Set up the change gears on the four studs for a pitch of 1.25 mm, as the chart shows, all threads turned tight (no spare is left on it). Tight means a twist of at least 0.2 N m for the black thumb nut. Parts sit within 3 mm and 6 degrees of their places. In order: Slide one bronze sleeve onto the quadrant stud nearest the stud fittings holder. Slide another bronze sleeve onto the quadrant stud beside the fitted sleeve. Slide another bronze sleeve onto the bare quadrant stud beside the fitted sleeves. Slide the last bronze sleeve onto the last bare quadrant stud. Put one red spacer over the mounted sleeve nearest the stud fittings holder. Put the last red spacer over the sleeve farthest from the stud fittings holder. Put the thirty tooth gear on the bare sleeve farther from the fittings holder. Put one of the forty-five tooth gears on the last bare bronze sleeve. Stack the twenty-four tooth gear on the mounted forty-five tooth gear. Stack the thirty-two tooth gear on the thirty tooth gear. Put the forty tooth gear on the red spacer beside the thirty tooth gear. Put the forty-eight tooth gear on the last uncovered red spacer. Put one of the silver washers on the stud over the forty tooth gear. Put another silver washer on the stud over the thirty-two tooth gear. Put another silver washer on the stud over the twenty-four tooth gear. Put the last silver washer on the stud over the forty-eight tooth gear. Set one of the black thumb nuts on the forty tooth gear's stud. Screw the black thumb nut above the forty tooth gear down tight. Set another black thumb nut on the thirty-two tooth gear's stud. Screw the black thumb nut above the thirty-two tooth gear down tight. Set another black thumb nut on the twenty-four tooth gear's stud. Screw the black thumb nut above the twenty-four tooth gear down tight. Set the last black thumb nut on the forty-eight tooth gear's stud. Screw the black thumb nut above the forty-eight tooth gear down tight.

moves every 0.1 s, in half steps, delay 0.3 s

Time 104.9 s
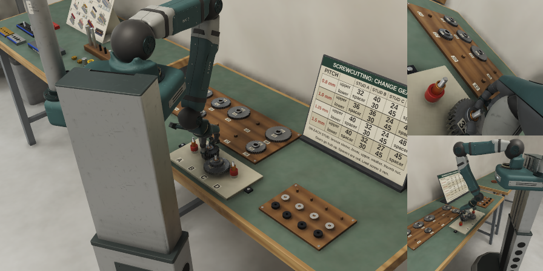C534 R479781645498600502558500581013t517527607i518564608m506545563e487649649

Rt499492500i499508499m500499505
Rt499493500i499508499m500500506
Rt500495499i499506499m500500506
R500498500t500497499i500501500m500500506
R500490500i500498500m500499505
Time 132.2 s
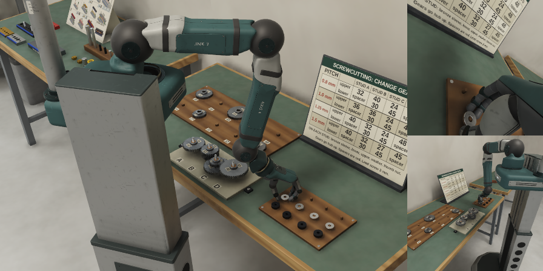C534 R537787582502600500600498500022t515527624i523564625m506563625e525648578

Rt503528490i498488495m500486494
Rt502522493i498490497m500489496
Rt503522493i498490497m499489496
hold
Rt503524492i498489496m499488495
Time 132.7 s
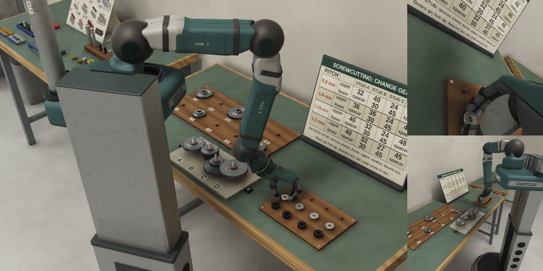C534 R537787582502600500600498500017t515529624i524562625m506561625e525648578

hold
hold
R500492500
R500478500
R488460510500496500500
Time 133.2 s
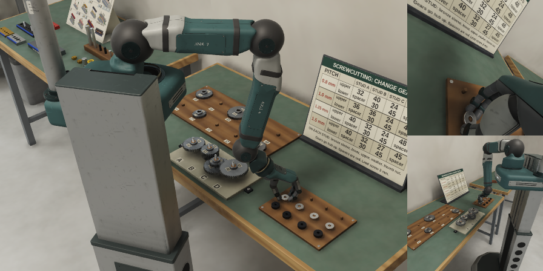C534 R537787582502600500600498500017t515530624i524562625m506561625e525648578

R472446529500492500500
R451448549500484500500
R435460564500478500500t503527490i498487496m500487494
R427468571500474500500t503530488i498486495m500486493
R428470573500472500500t503531487i497485494m499485492
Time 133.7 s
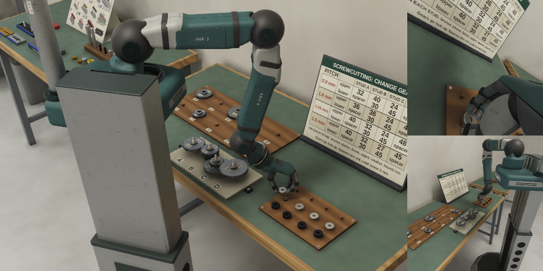C534 R534779585502600500600498503017t515529624i524562625m506561625e525641581

R427472575502470501500i497485494
R424474576502468501500m499485493
R424478576500466500500
R428482573500464500500
R429488572500464500500
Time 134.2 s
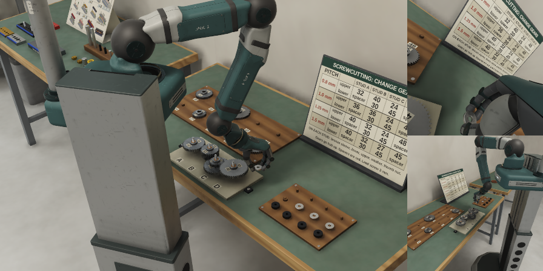C534 R516769603502600500596498528016t516530624i523562625m505560625e522636601

R429494570502464501500
R430498568501464503500
R430500568499464502500
R430500568500462500500
R430500568502462501500
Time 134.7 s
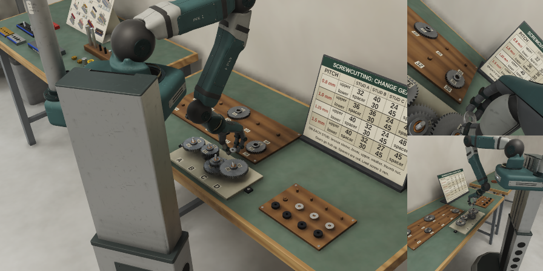C534 R497765622502600501581498558016t516530624i524562625m505561625e509636627

R430500568502464501500
R428500569502464501500
R428504569502464501500
R428510569500466500500
R446520551499476502500
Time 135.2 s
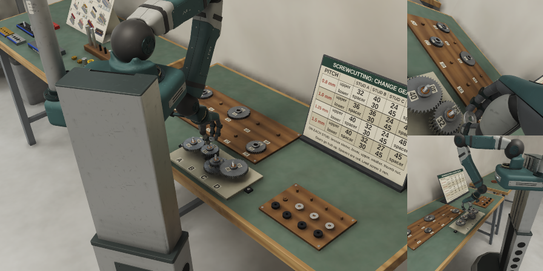C534 R479765641501600501556498583016t516530624i524562625m505561625e488634648

R471532526502488501500
R489528508502496501500
hold
R500502500
hold
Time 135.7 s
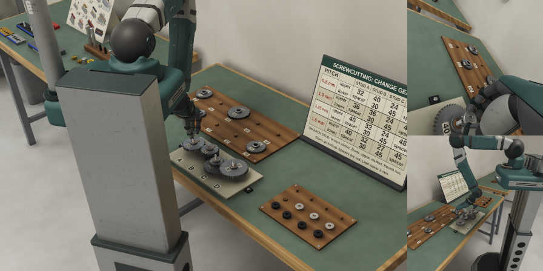C534 R464770655501600502534498594016t516530624i524562625m505561625e469636658

hold
R500502500
R500506500
R500506500
R500506500
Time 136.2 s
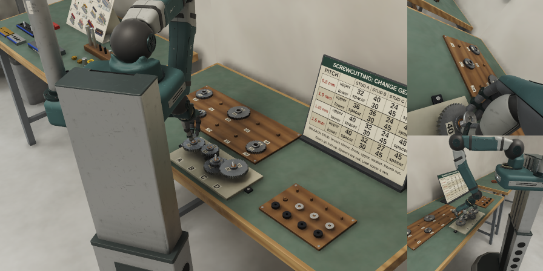C534 R464771656501600502534498594016t516530624i524562625m505561625e469637658

R502504501
R502504501t502530488i497484494
hold
hold
R500502500
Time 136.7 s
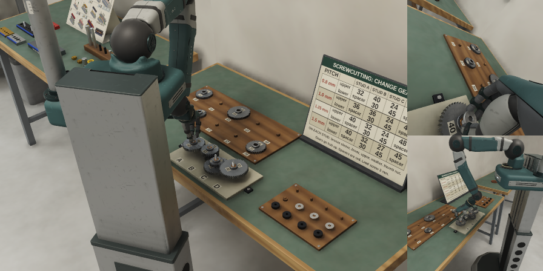C534 R464773656501600502534498594016t516530624i524562625m505561625e469639658

R500504500
R500506500
R500512500
R501516498
R500510500
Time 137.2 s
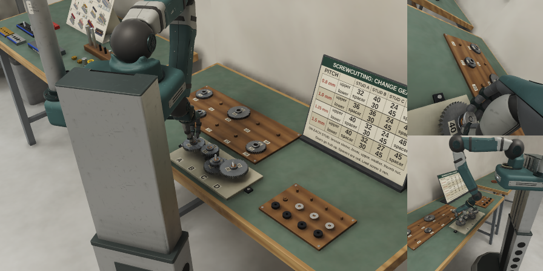C534 R464774656501600502534498594016t515530624i523562625m505561625e469640658

hold
hold
Rt501523492i499488496m500490496
Rt500508498i500496499m500496499
Rt500499500i500501500m500501500
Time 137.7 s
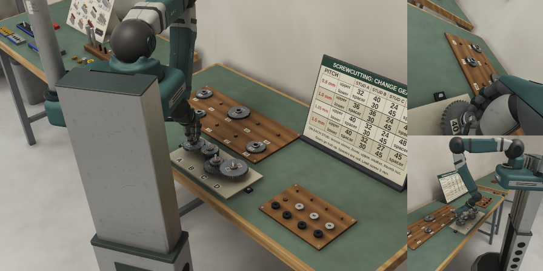C534 R464775656501600502534497594016t515530624i523562625m505560624e469642658

Rt500497500i499504500m500503500
Rt500496499i500506500m500506500
Rt500495499i500508500m501510501
Rt500496500i500505500m501512502
Rt500498500m501505501
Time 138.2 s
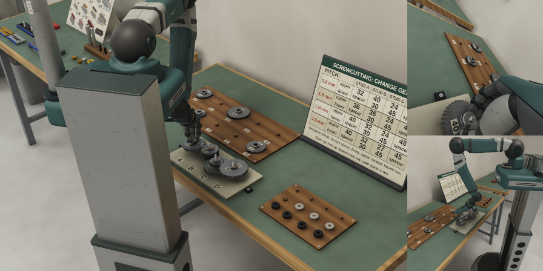C534 R464776656501600502534497594022t515526625i523564625m505561623e469642658

Rt500500501
R501492498t500501500
R501482498
R500472500
R504464497500502500500t500496500i500504500m500504500
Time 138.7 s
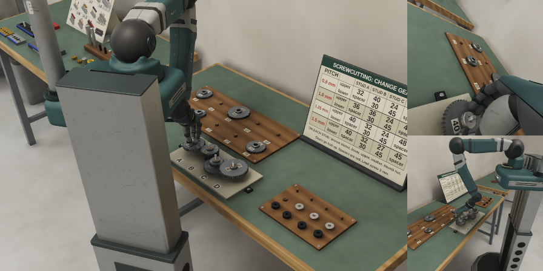C534 R464776656501600502534498594034t515522624i523570625m506571625e469642658

R526466475500512500500
R549472451500524500500
R564482438500530500500
R570494432500534500500
R568500431500536500500
